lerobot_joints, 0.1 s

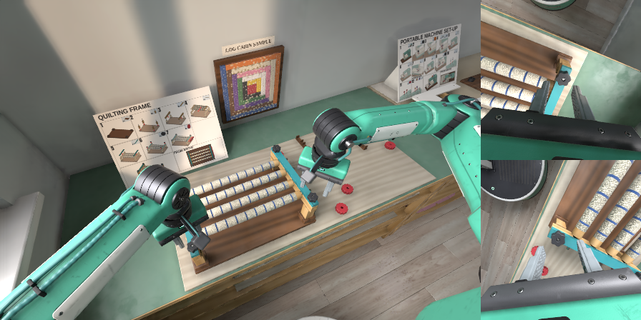R joints 86 61 -74 129 -85 100 139, 439 -260 186, 1 0 -100, 95 32 1, 53. L joints 103 28 -98 102 101 -86 -117, 560 77 185, 0 0 -100, 15 99 0, 37. Torso joints 577. Base. Camera 296 112 709, 52 -42 -75, -67 -74 -5
{"right_j1.pos": 85.6, "right_j2.pos": 61.1, "right_j3.pos": -74.2, "right_j4.pos": 129.0, "right_j5.pos": -84.5, "right_j6.pos": 100.2, "right_j7.pos": 139.3, "right_grip.pos": 48, "left_j1.pos": 103.4, "left_j2.pos": 28.4, "left_j3.pos": -98.2, "left_j4.pos": 101.6, "left_j5.pos": 100.9, "left_j6.pos": -85.9, "left_j7.pos": -116.8, "left_grip.pos": 34, "t1.pos": 576.7, "forward.pos": 0.0, "left.pos": 0.0, "turn_left.pos": 0.0}

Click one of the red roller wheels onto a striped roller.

{"right_j1.pos": 86.5, "right_j2.pos": 61.0, "right_j3.pos": -73.0, "right_j4.pos": 124.0, "right_j5.pos": -83.6, "right_j6.pos": 102.0, "right_j7.pos": 119.7, "right_grip.pos": 50, "left_j1.pos": 104.8, "left_j2.pos": 23.1, "left_j3.pos": -98.9, "left_j4.pos": 94.0, "left_j5.pos": 103.1, "left_j6.pos": -86.2, "left_j7.pos": -104.2, "left_grip.pos": 34, "t1.pos": 577.5, "forward.pos": 0.0, "left.pos": 0.0, "turn_left.pos": 0.0}
